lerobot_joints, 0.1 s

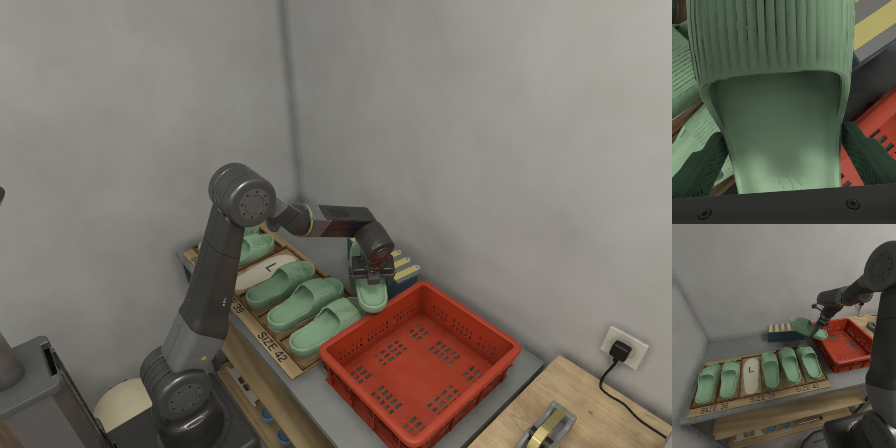R joints 1 38 78 23 53 -67, 628 -2 188, 23 31 -92, 80 -60 0, 94. Torso joints 486. Base. Camera -20 -688 1034, 51 65 -56, 78 -63 -3
{"j1.pos": 1.3, "j2.pos": 37.6, "j3.pos": 77.7, "j4.pos": 23.4, "j5.pos": 53.1, "j6.pos": -66.6, "grip.pos": 85, "t1.pos": 485.6, "forward.pos": 0.0, "left.pos": 0.0, "turn_left.pos": 0.0}

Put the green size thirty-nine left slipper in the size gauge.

{"j1.pos": -5.4, "j2.pos": 34.3, "j3.pos": 83.9, "j4.pos": 20.8, "j5.pos": 45.9, "j6.pos": -53.1, "grip.pos": 77, "t1.pos": 485.6, "forward.pos": -0.1, "left.pos": 0.0, "turn_left.pos": 0.0}
